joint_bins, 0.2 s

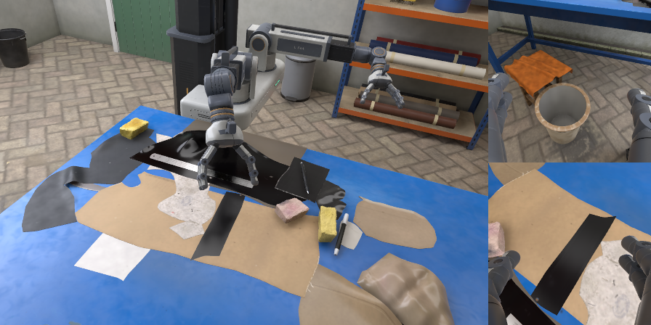R joints 73 108 104 13 -62 63, 295 -797 98, 40 -61 -68, -77 -63 12, 113, tips 0 -66 146, 12 65 147, -12 65 147. L joints 4 90 84 67 -79 4, 616 -8 7, 26 -88 -39, -96 -27 -1, 126, tips 0 75 145, 12 -74 147, -12 -74 147. Torso joints 356. Camera 546 -1435 690, -25 75 -61, 93 36 6

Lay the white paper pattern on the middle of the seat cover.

144 121 139 150 143 107 230 128 128 128 128 128 128 128 128 128 128 128 128 128 128 128 255 128 128 128 128 128 128 128 128 128 128
